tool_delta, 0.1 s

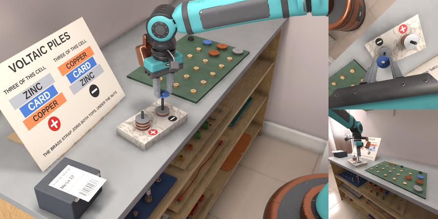R 3 669 1010, 0 100 0, -83 1 -55, 34. Camera 775, 0 59 81, 100 -1 0

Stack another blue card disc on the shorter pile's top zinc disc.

R505507501499500500490
